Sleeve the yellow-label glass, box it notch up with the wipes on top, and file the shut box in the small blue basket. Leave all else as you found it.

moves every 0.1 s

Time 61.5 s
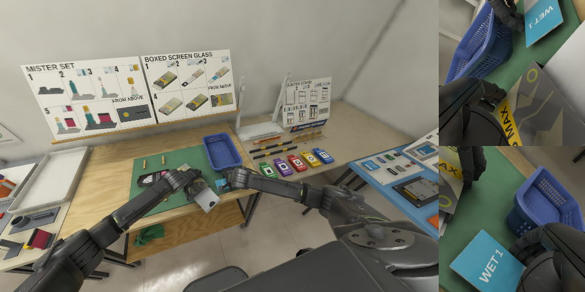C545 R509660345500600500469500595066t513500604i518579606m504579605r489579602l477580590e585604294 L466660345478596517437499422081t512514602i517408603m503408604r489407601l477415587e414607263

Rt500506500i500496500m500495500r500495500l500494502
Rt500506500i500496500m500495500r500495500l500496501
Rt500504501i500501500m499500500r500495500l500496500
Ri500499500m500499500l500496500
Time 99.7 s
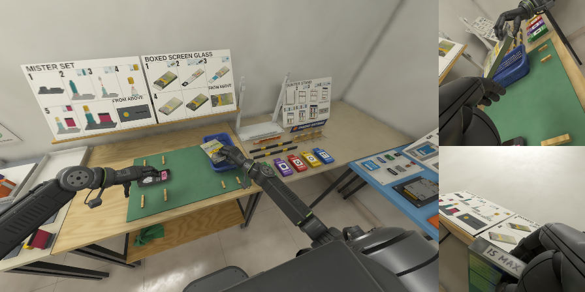C545 R502626362429547552462412528015t513526604i517554605m503553604r490552601l477550592e578622270 L427626322513599510422517439081t513523596i517399597m503399598r490398595l477402578e379585235

R521501540500508500500
R513500524500505500500
hold
Ri500487495m501494498r499500500
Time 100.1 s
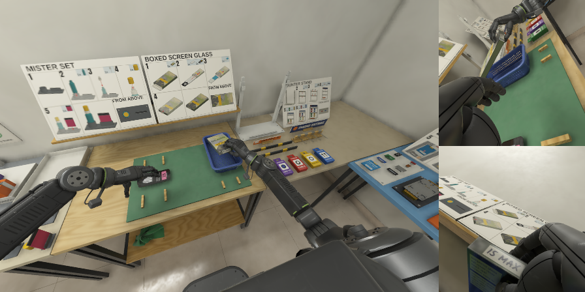C545 R507626373433547557464412531015t513526604i517554605m503553604r490552601l477550592e576621275 L427626322513599510422517439081t513523596i517399597m503399598r490398595l477402578e379584234

hold
hold
R500501503499501500500
R499503507497502500500
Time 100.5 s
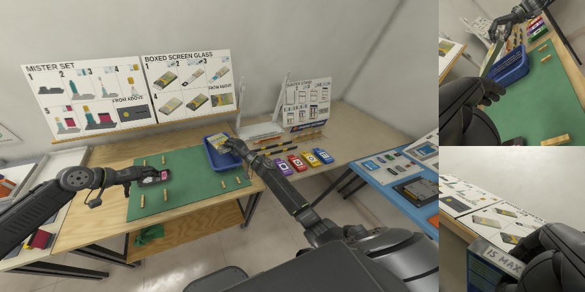C545 R507626373433547557464412531015t513525604i518553605m504553605r489553601l477550592e576621275 L427626322513599510422517439081t513523596i517399597m503399598r490398595l477402578e379585235

R497506515492502500500
R495510522488503500500
R494512527486503500500
R493514528485504500500
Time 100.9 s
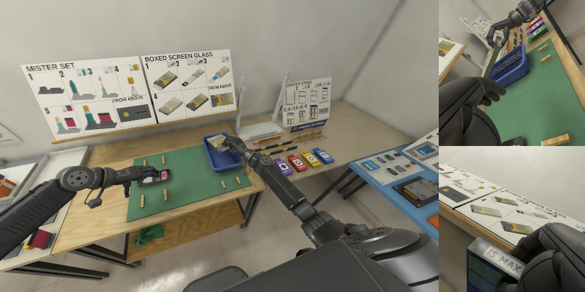C545 R506629379434553554465415541015t513525604i518553605m504553605r489553601l477550592e575619281 L427626322513599510422517439081t513523596i517399597m503399598r490398595l477402578e379585235

R495514524487503499500
R496513519490503499500t501518494m500495499
R498513512494502499500
R499512508496501499500
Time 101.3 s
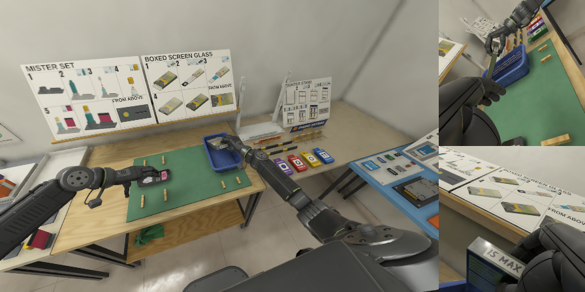C545 R504634386436559549466421552015t513525604i518553605m504553605r489553601l477550592e573616288 L427626322513599510422517439081t513523596i517399597m503399598r490398595l477402578e379584234

R499510504
R499507503498500499500
hold
hold
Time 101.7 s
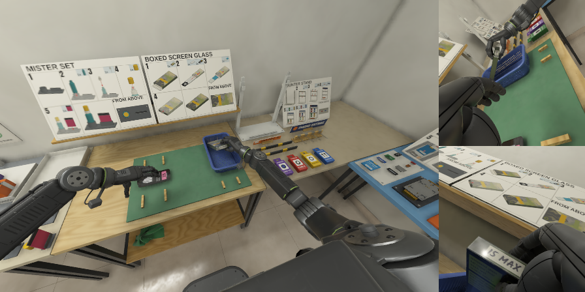C545 R504637387437561547466423554015t513525604i518553605m504553605r489553601l477550592e571616289 L427626322513599510422517439081t513523596i517399597m503399598r490398595l477402578e379585234

hold
hold
R500499499498500499500t501513496i499491497m500496498
R500499499495500499500t500505499i500497499m500499499
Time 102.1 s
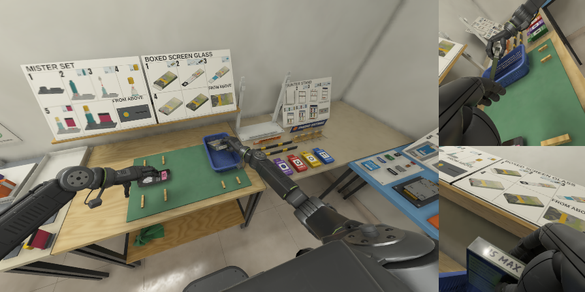C545 R504637387437562547465424555015t513525604i518553605m504553605r489553601l477550592e572616289 L427626322513599510422517439081t513523596i517399597m503399598r490398595l477402578e379585235

R500500499493500498500t500499500i500501500m500501500r500501500l500501500
R500501498492500498500t500499500i500501500m500501500r500502500l500502500
R501504497492500497500t500499500i500502500m500502500r500503500l500503500
R501507496491500497500t500498500i500502500m500503500r500503500l500503500
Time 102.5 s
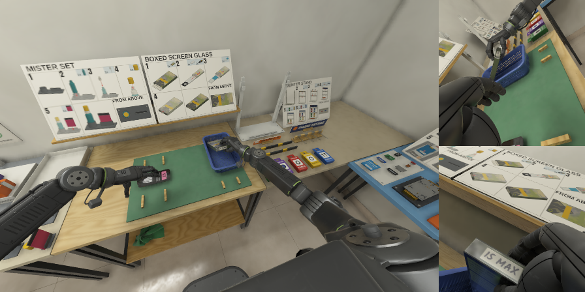C545 R504638387439567541463429561020t513523604i518555605m504555605r489555601l477552592e576612292 L427626322513599510422517439081t513523596i517399597m503399598r490398595l477402578e379585234

R501509495491500497500t500495500i500505500m500507500r500506500l500507500
R501512495491500497500t500488500i500511500m500511500r500510501l500512500
R501514495492500498500t500483500i500515500m500514500r500514501l500519500
R502515495492500497500t500482500i500518500m500515500r501514501l499520499
